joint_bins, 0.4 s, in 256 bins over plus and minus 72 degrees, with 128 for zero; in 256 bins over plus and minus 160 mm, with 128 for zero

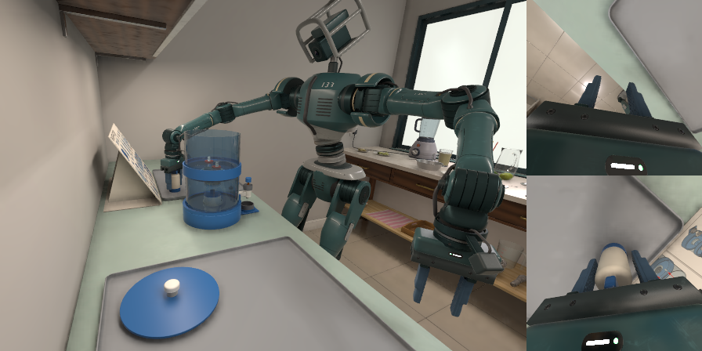R joints 69 38 -87 53 -98 72 -109, 569 -346 33, 0 0 -100, 82 57 0, 60. L joints 90 70 -122 56 -70 64 6, 429 617 84, 1 0 -100, 42 -91 1, 46. Torso joints 431. Base. Camera 913 715 407, -59 -75 -28, -80 60 6

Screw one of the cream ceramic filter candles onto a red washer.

128 128 128 128 128 128 128 46 128 128 128 128 128 128 128 107 128 128 128 128
